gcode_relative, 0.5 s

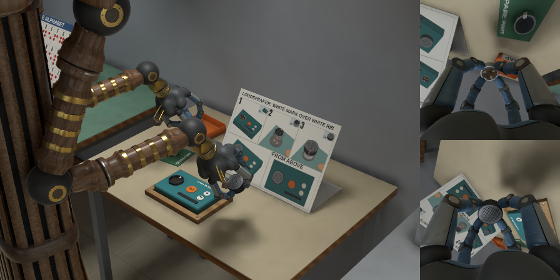R 469 -202 163, 55 6 -83, -37 91 -18, 54, tips 0 -36 178, 37 0 178, 0 37 178, -36 -1 178. L 580 244 138, 56 -1 -83, -78 31 -54, 37, tips 0 27 179, 29 0 179, 0 -30 179, -28 0 178. Base. Camera -458 -1544 1286, 46 73 -51, 84 -54 -2

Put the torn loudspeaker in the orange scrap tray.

T1 G91 G1 X0.5 Y0.1 Z-0.2 A0.0 B0.0 C0.0 S38.7
T2 G91 G1 X68.0 Y70.7 Z-19.1 A3.3 B19.4 C-8.7 S22.5
